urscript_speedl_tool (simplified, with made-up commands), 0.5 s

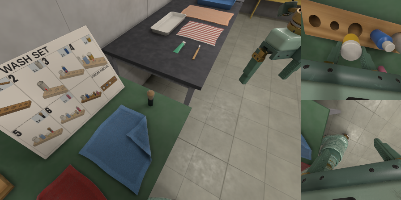R 310 250 276, 0 100 0, 99 0 15, 110. L -579 418 -51, 1 100 0, -47 0 -88, 44. Base. Head 0 52. Camera 1331, 0 79 61, 100 0 0

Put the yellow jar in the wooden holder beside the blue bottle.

right: speedl(in_tool([0.000, 0.000, 0.000, 0.00, 0.00, 0.00]), a=5)
right: rq_move(0)
left: speedl(in_tool([0.000, 0.000, 0.000, 0.00, 0.00, 0.00]), a=5)
left: rq_move(164)
set_base([-0.024, -0.024, -0.014])
set_head([0.00, 0.00])
